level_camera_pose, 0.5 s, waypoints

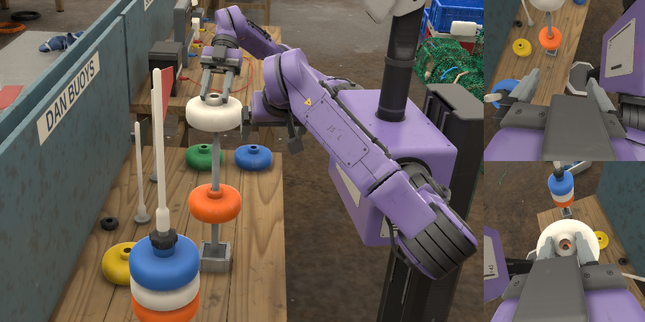R -49 531 1281, -15 64 -75, -98 0 20, 43. L 74 482 987, -5 78 62, 100 0 9, 94. Base. Camera 1027, 2 48 87, 100 -3 0
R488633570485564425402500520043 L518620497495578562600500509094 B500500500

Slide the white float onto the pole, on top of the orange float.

R488634565486564424402500519033 L519620497
